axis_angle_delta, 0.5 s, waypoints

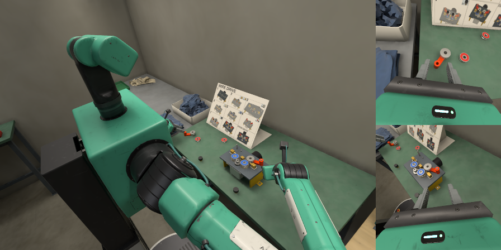R 493 -223 197, 41 62 -66, 83 -56 0, 50. L 456 467 63, 74 -14 -65, -18 -98 0, 44. Base. Camera -4 -575 851, 37 74 -56, 82 -54 -18

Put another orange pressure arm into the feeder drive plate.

right position: 0.0 0.0 0.0
left position: 1.7 -0.3 -3.5; rotation: -0.10 -0.15 0.98 0.4
base: 0.0 0.0 0.0
